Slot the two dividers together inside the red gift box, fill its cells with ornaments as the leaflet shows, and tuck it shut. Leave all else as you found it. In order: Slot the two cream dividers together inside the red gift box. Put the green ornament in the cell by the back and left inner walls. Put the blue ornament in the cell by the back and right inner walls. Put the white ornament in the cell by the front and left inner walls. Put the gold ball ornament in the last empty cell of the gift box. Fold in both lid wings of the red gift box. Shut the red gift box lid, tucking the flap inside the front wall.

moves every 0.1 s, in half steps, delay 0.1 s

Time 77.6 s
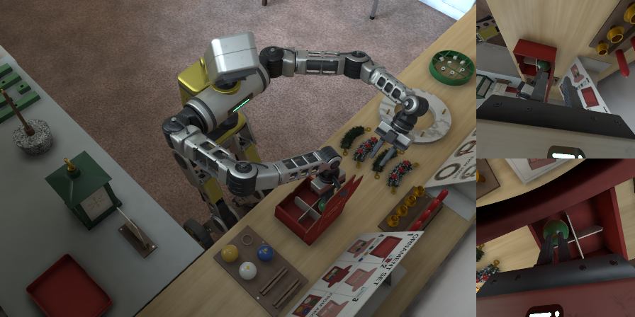C557 R580842424511598483417500444010e506773410 L618810445459582460570500428030e610783530

R500544502
R498522500
hold
hold
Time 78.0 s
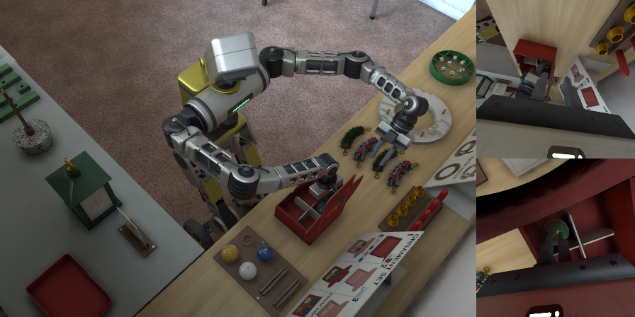C557 R580849424512598483417500444010e508779410 L618810446459582460570500428030e610783530

hold
R500502498500500500518
hold
hold
R500500500
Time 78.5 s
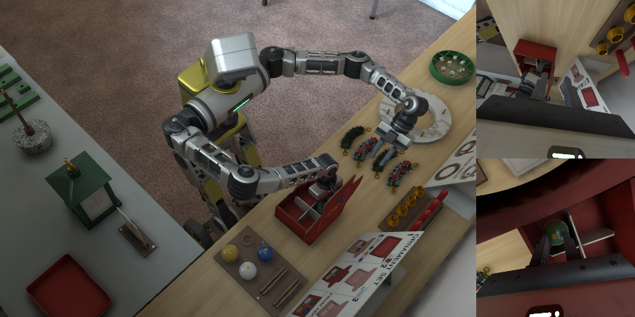C557 R580850424512598483417500444028e507779409 L618810445459582460570500428030e610783530

R500482500
R500452500
R485426491500500500504
R462418475
